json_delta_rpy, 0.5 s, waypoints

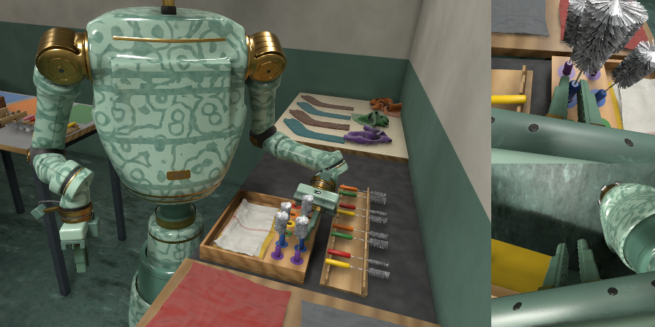R 247 -237 46, 13 -1 -99, -99 9 -13, 15. L 294 295 93, 57 -58 -58, -71 -70 0, 13. Base. Camera 987 -77 646, -86 26 -43, 27 96 5

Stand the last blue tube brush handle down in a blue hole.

{"right": {"position": {"x": 0.2, "y": 0.1, "z": 0.3}}, "left": {"position": {"x": -0.8, "y": 0.2, "z": -21.2}, "grip": 0.08}}
